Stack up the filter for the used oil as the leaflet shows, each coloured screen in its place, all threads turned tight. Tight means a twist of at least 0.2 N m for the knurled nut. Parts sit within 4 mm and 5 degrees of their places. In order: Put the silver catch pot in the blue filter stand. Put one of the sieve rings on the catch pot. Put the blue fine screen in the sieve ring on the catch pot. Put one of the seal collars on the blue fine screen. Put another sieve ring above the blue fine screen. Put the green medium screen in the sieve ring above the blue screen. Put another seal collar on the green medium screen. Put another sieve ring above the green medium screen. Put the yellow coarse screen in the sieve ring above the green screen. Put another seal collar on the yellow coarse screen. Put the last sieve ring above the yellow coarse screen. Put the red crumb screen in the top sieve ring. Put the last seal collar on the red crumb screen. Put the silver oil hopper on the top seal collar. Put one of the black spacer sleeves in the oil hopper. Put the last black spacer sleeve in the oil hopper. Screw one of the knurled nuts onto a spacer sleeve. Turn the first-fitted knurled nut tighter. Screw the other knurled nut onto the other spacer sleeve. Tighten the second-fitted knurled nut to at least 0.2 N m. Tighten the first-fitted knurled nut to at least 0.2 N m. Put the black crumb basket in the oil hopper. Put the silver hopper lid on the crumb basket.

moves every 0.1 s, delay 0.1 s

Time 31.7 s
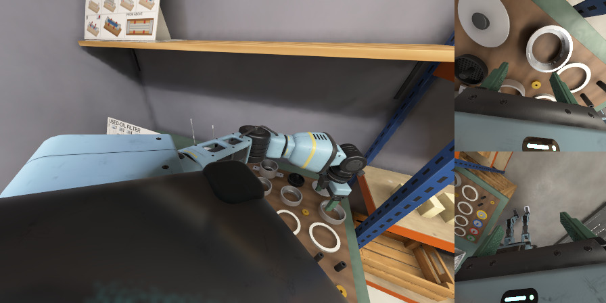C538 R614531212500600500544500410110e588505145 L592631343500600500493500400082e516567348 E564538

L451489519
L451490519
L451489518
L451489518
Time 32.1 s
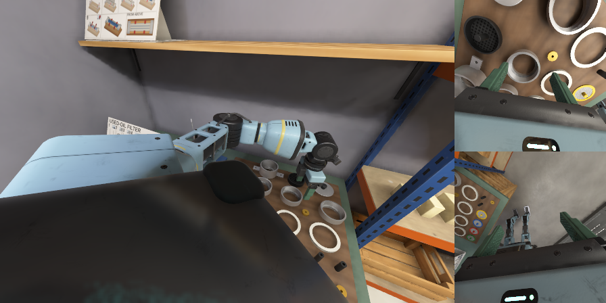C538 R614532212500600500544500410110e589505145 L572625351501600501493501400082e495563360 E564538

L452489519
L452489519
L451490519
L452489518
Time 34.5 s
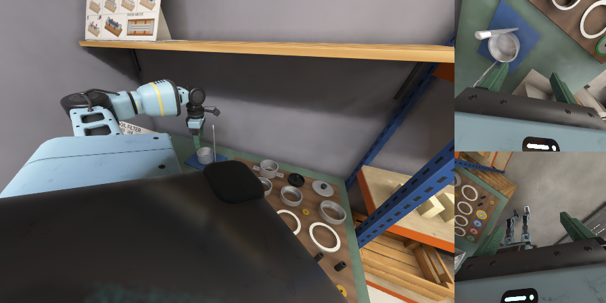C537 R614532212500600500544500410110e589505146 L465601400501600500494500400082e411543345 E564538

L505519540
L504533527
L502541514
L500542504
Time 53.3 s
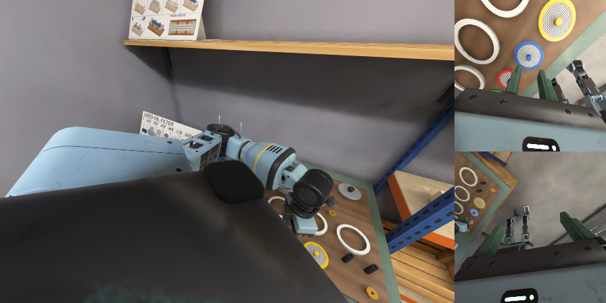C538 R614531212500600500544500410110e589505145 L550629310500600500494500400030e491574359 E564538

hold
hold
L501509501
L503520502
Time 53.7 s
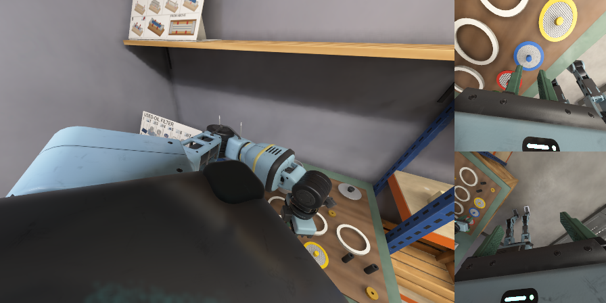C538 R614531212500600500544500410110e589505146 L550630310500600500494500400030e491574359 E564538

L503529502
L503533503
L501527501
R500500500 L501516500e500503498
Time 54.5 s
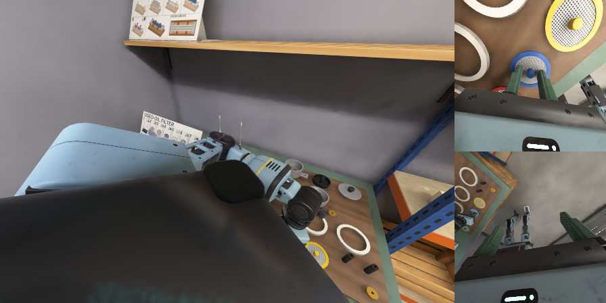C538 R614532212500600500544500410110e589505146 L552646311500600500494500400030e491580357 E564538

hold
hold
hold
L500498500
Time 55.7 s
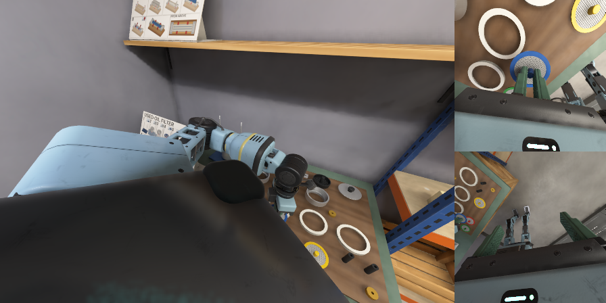C538 R614532212500600500544500410110e589505146 L543630326501600500493500400013e476569363 E564538

L476485544500502501500
L477485543
L476485544501501500500
L476484545
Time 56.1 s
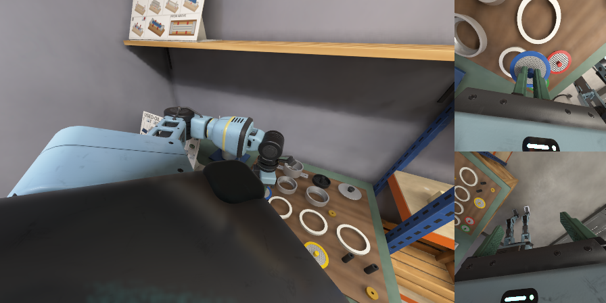C538 R614532212500600500544500410110e589505146 L531622348500600500491500400013e458561365 E564538

L476485545500501500500
L477484544
L476484544500501500500
L476484544501501500500
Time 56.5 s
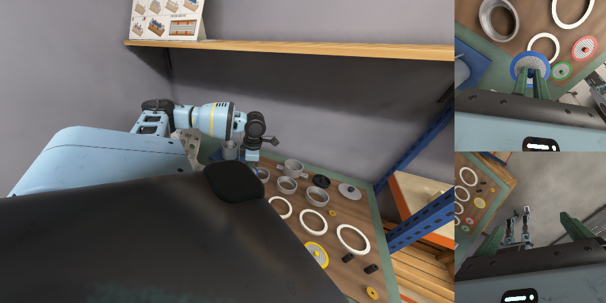C538 R614532212500600500544500410110e589505146 L522615365500600499489500401013e445554364 E564538

L476485545501501501500
L477485545501501501500
L477484545500502500500
L477484545
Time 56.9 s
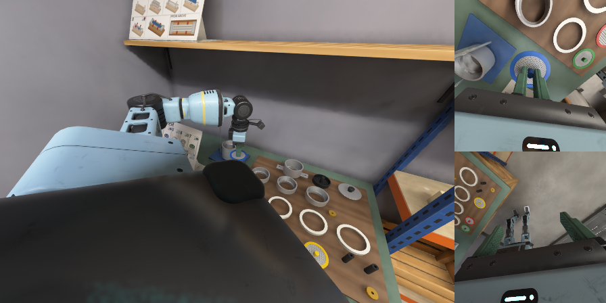C538 R614532212500600500544500410110e589505146 L509608387500600500487500401013e437550361 E564538

L479486546501501500500
L483488548
L491492551
L498498552e530508509
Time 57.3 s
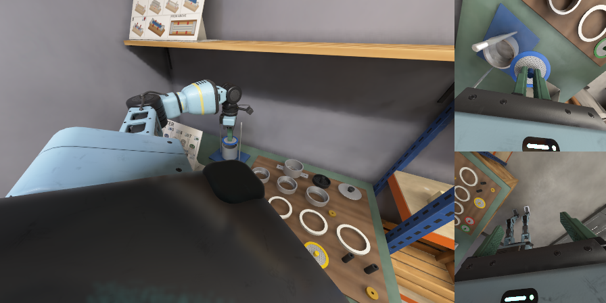C538 R614532212500600500544500410110e589505146 L500601408501600499486499401013e438549361 E564538

L503510546e535508509
L505522538
L503535521
L502540508
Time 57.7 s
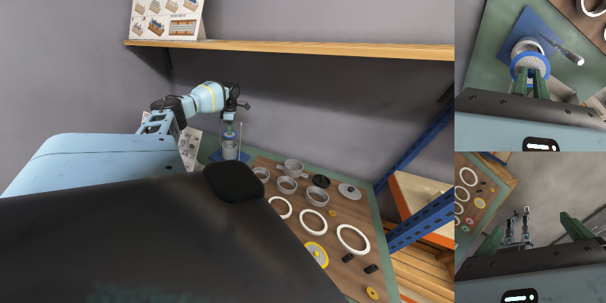C538 R614532212500600500544500410110e589505145 L501608425501600499486499401013e452553365 E564538

L501532502
L500519500
L500509499
hold
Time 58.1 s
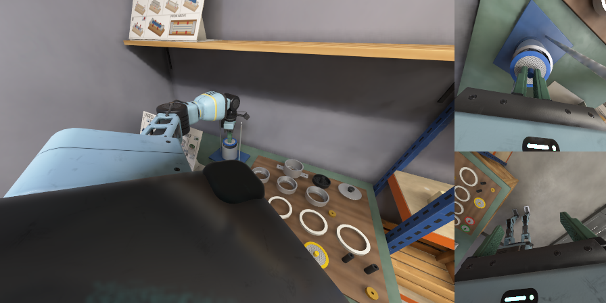C538 R614532212500600500544500410110e589505146 L501620427500600500486500401013e455557365 E564538

hold
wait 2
Le501494501
hold
Le501493501
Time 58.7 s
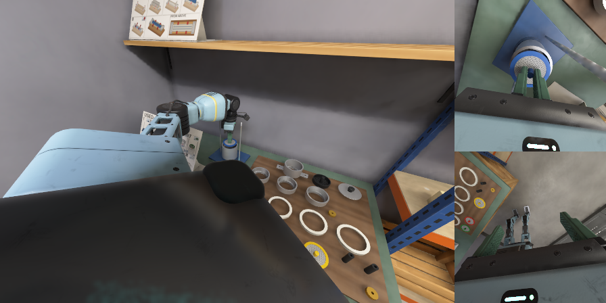C538 R614532212500600500544500410110e589505146 L501620426500600500486500401013e455556365 E564538

hold
Le501492501
hold
Le501493501
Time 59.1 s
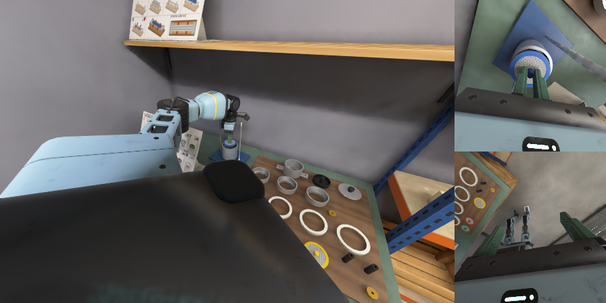C538 R614532212500600500544500410110e589506146 L501620426500600500486500401013e455554366 E564538

hold
Le501493500
hold
Le502492500
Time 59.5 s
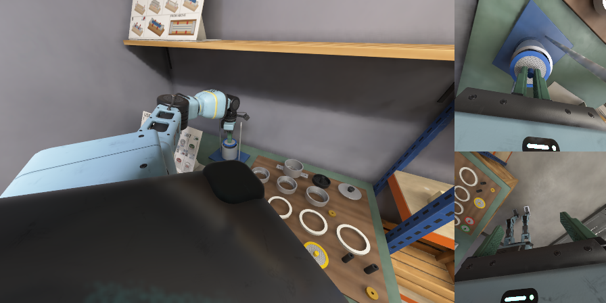C538 R614532212500600500544500410110e589505146 L501620426500600500486500401013e455551366 E564538

hold
Le504491501
hold
L500499500500500500500e502494500
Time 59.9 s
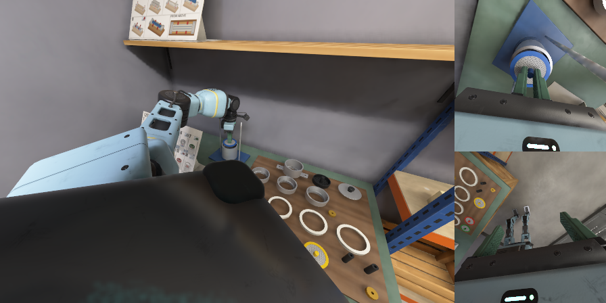C538 R614532212500600500544500410110e589505146 L501620426500600500486500401013e456548366 E564538

Le502495500
hold
hold
hold
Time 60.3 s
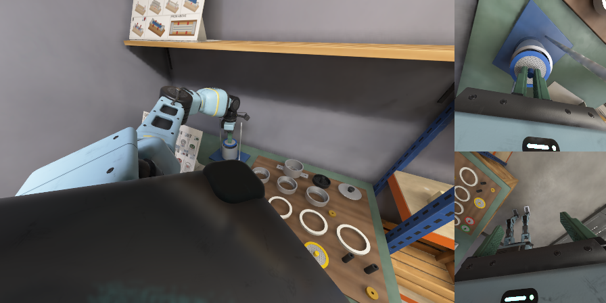C538 R614532212500600500544500410110e589506146 L501620427500600500486500401013e457546366 E564538

hold
L500501500
L499503499
L500505498
L500506499
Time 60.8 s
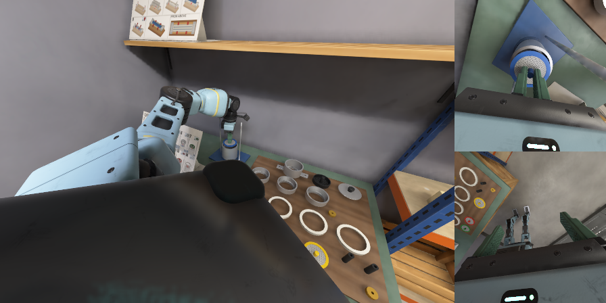C538 R614532212500600500544500410110e589506146 L501620426500600500486500401013e457546366 E564538

L500505500e499506500
L500505500
L499506500
L500505500
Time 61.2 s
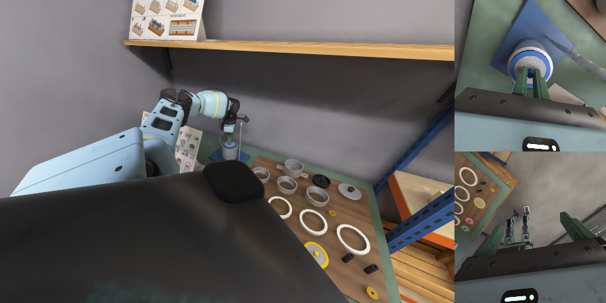C538 R614532212500600500544500410110e589506146 L501623426500600500486500401013e457548366 E564538

L500505500
L501505500
L501506500
L500506500
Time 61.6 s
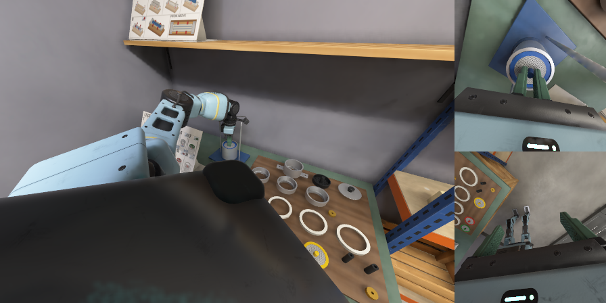C538 R614532212500600500544500410110e589505146 L501625426500600500486500401013e458549366 E564538

L500505500
L500505500
L500505500
L500504500
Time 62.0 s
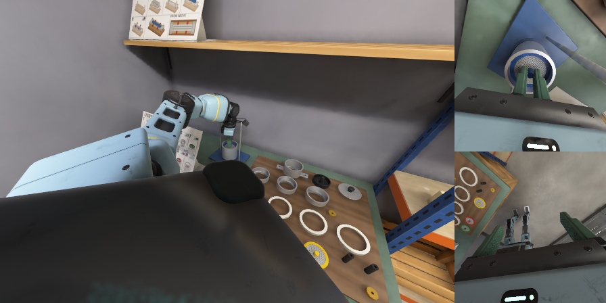C538 R614532212500600500544500410110e589505146 L501628426500600500486500401013e458549366 E564538

L500502500
L500503500
L500504500
L500500500
hold
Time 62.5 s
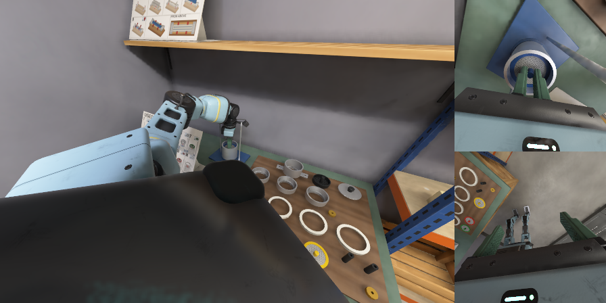C537 R614532212500600500544500410110e589506146 L501628426500600500486500401013e459550366 E564538

hold
hold
hold
hold
L500500500500500500517
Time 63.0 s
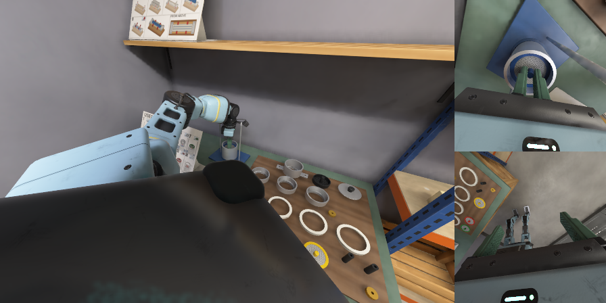C538 R614532212500600500544500410110e589505146 L501628426500600500486500401013e458550366 E564538

hold
hold
hold
L500497500
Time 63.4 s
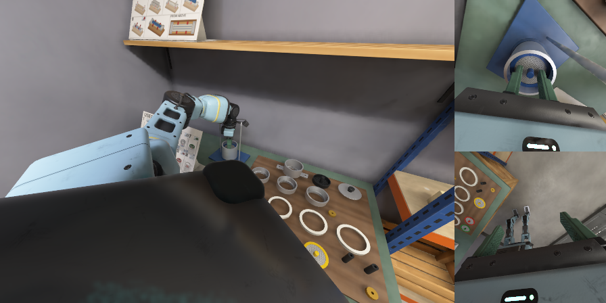C538 R614532212500600500544500410110e589505146 L501628426500600500486500401030e458550366 E564538

L500487500
L500475500
L500461500
L500453498500500501500
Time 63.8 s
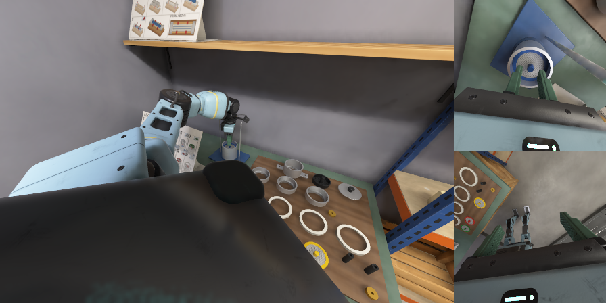C538 R614532212500600500544500410110e589505145 L501620426500600500486500401030e456548366 E564538

L500454490
L498462479
L497477464
L497492453499500500540
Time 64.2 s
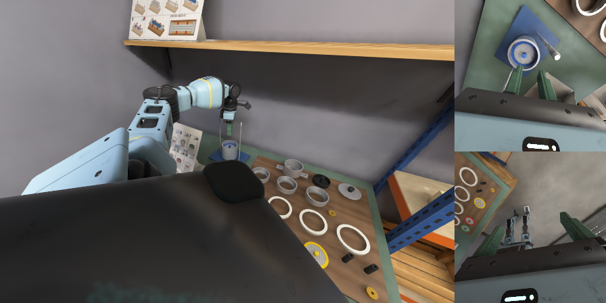C538 R614532212500600500544500410110e589505146 L500602419500600500486500401030e448545364 E564538

L502503448499500500540
L509510448499500500540
L516515451499500500540
L521517453499500500540
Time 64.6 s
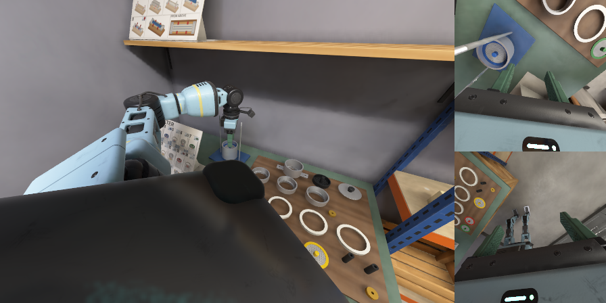C538 R614532212500600500544500410110e589505146 L502603400500600501486500401059e436549361 E564538

L523518453499500500536
L523519453
L523519454
L522518454e518494507
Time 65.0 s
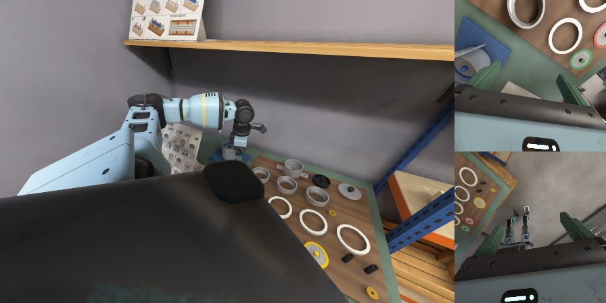C538 R614532212500600500544500410110e589505146 L513611378499600501486501401110e438549361 E564538

L522518454e523491507
L521519459
L516526466498500500500
L512528475
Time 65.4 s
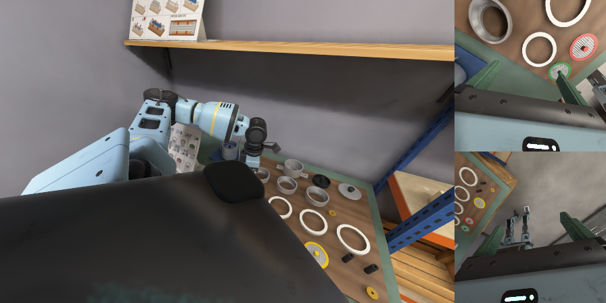C538 R614532212500600500544500410110e589505146 L523620359500600501486501401110e447546364 E564538

L506524488
L501516497
L500507500
L500502500
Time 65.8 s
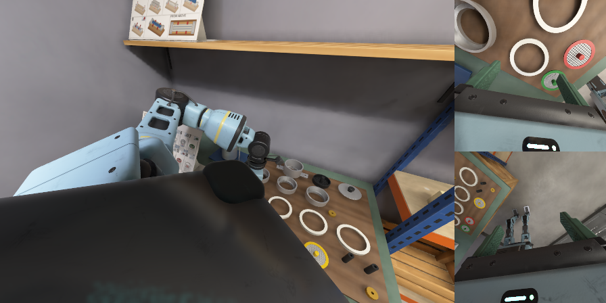C538 R614532212500600500544500410110e589505146 L525629354499600500486500401110e454547366 E564538

hold
hold
L500510501
L499521501
L499532501e507513501
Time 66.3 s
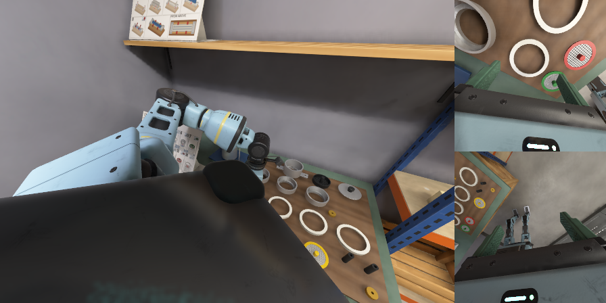C538 R614532212500600500544500410110e589505146 L525631355500600500486500401110e455547366 E564538

L500536502
L500530501
L500518500
L499509500
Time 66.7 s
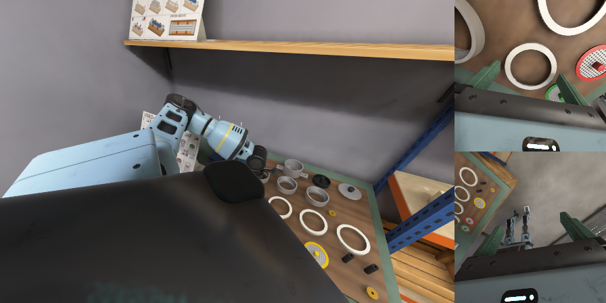C538 R614532212500600500544500410110e589505145 L525644355499600500486500401110e459552366 E564538

hold
hold
L500500499500500500482
hold
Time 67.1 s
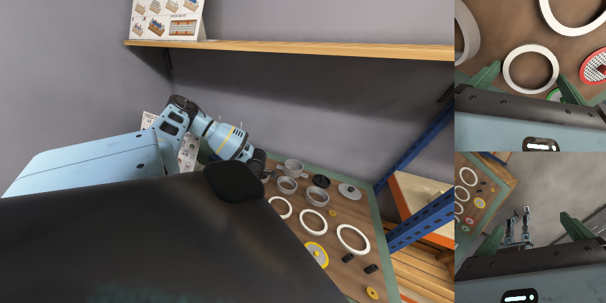C538 R614532212500600500544500410110e589505146 L525647355500600500486500401110e460553366 E564538

hold
hold
L500498500
L500489501500500500493
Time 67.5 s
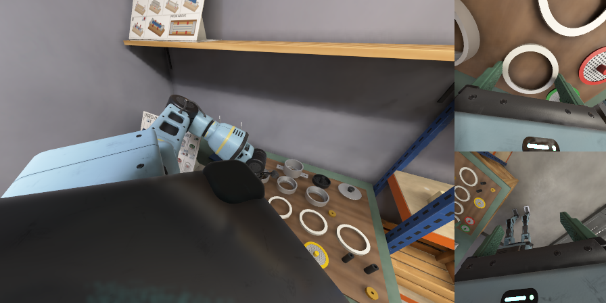C538 R614532212500600500544500410110e589505146 L525647355500600500486500401099e460553366 E564538

L499479503
L494469511
L489463520
L483466530500500500500
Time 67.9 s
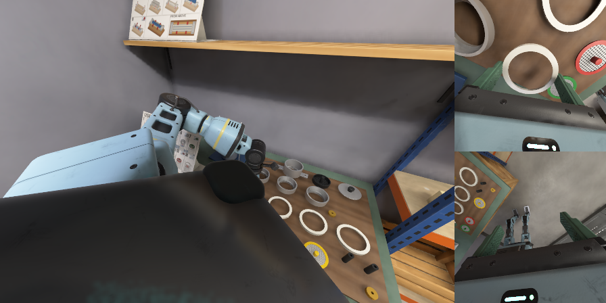C538 R614532212500600500544500410110e589505146 L523636358500600500486500401099e454551366 E564538

L479472537
L478475539
L478475539
L478475540501500500500
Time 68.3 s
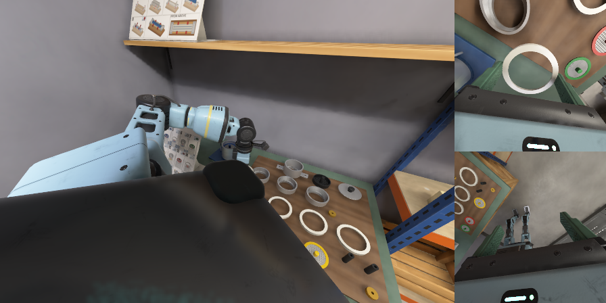C538 R614532212500600500544500410110e589505145 L514624374500600499486499401099e441550363 E564538

L477475540
L477475540501500501500
L478475540
L478476539
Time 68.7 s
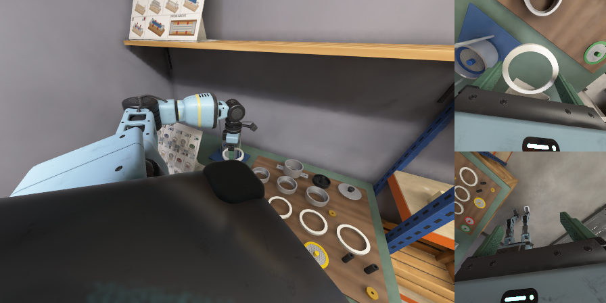C538 R614532212500600500544500410110e589505146 L503612391500600500485500401099e434551360 E564538

L479476540
L486479543
L495484543
L502491534
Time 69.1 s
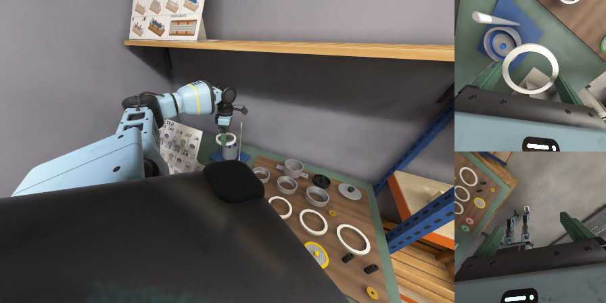C538 R614532212500600500544500410110e589505146 L495602410500600499485499401099e435550360 E564538

L506497523
L508500518
L508504516e518493505
L510515519
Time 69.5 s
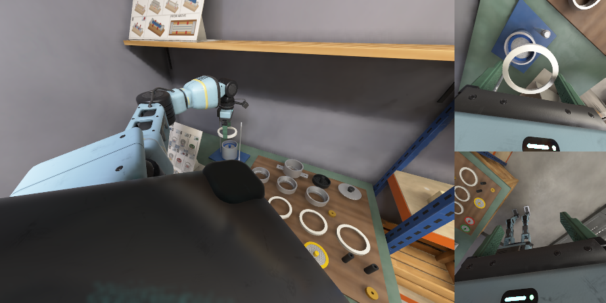C538 R614532212500600500544500410110e589506146 L498601420500600499485499401099e444548364 E564538

L511526521
L507538513
L502540504
L500531500
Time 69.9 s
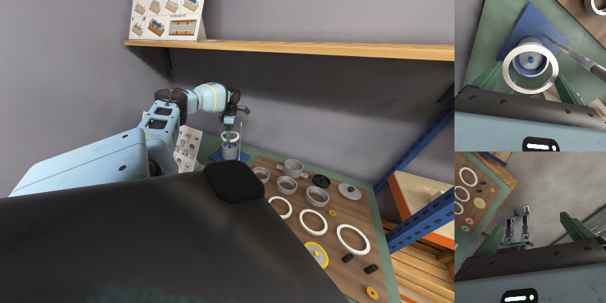C538 R614532212500600500544500410110e589505145 L501614426499600499485499401099e455547366 E564538

L499518500
L500508499
hold
hold
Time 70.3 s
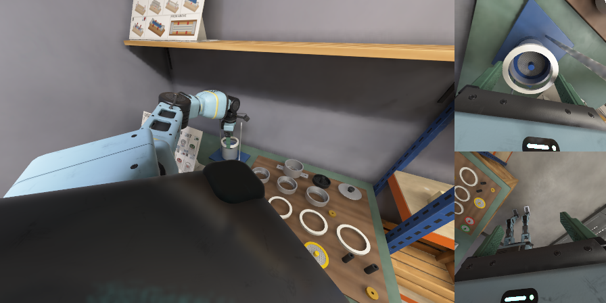C538 R614532212500600500544500410110e589505146 L501621426500600500485500401099e456550366 E564538

hold
L500500500
L500502500
L499504499
L499505499
L500506500
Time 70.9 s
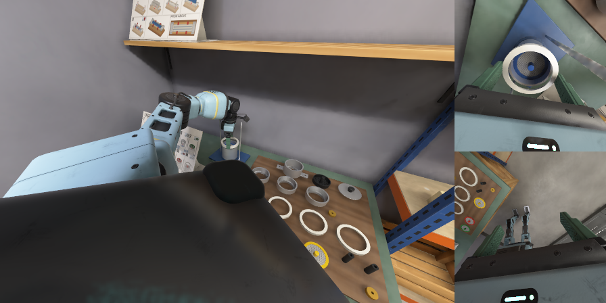C538 R614532212500600500544500410110e589505146 L501622426500600500485500401099e456550366 E564538

L500506500
L500505500
L500505500
L500504499
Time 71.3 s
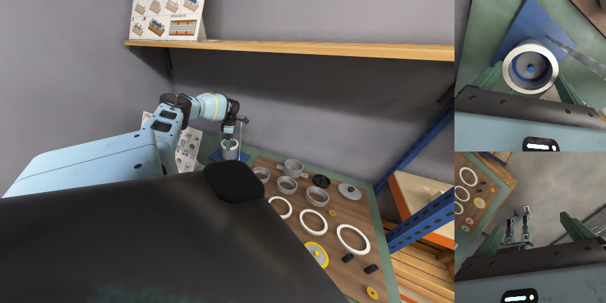C538 R614532212500600500544500410110e589505146 L501624426500600500485500401099e456551366 E564538

L500503499
L500502500
hold
L500501500
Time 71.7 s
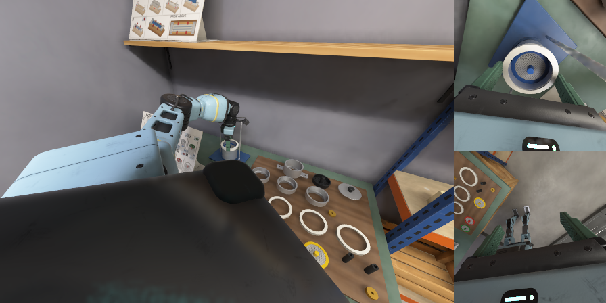C538 R614532212500600500544500410110e589506146 L501626426500600500485500401099e457551366 E564538

hold
hold
hold
L500501501500500500512
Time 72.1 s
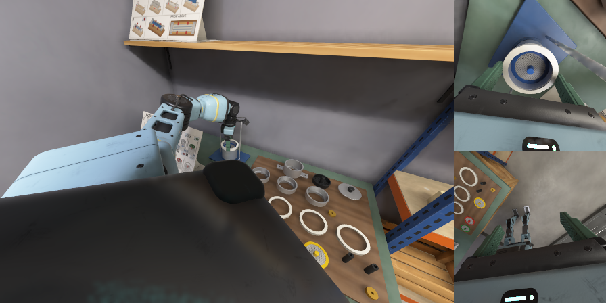C538 R614532212500600500544500410110e589506146 L501626426500600500485500401099e457551366 E564538

hold
hold
hold
L500494500
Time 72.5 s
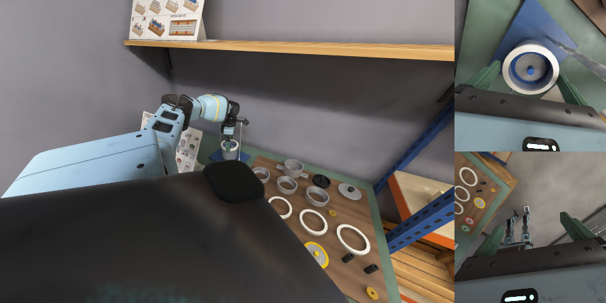C538 R614532212500600500544500410110e589506146 L501626426500600500485500401110e457552366 E564538

L500484500
L500471500
L500458500
L500454494
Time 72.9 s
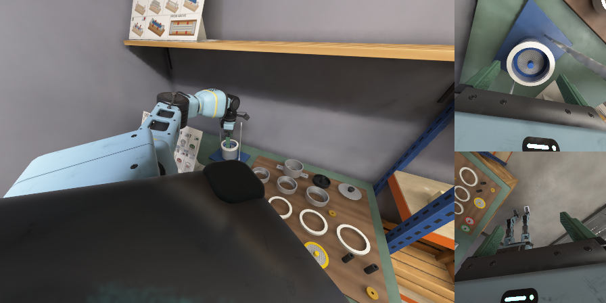C538 R614532212500600500544500410110e589505146 L501617426500600500485500401110e455550366 E564538

L499459483
L497471469
L497486457500500500500
L500495450500500500496
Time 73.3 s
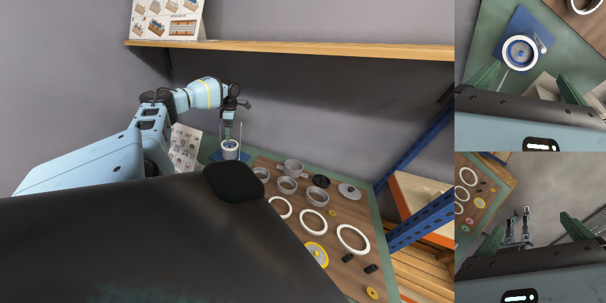C538 R614532212500600500544500410110e589506146 L500601416500600500486500401110e446547364 E564538

L506497448
L514496449
L521496451
L527498455
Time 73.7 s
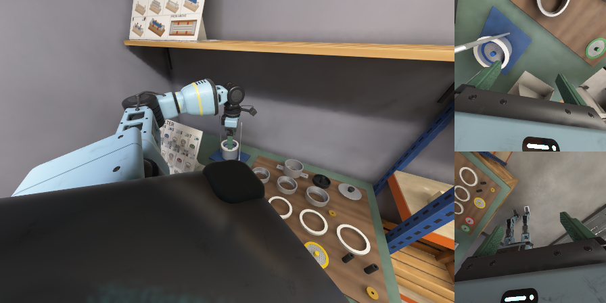C538 R614532212500600500544500410110e589506146 L503600397500600501486501401106e435549361 E564538

L533501461
L540505467e529492510
L545509474e538488511
L547511480e543487509
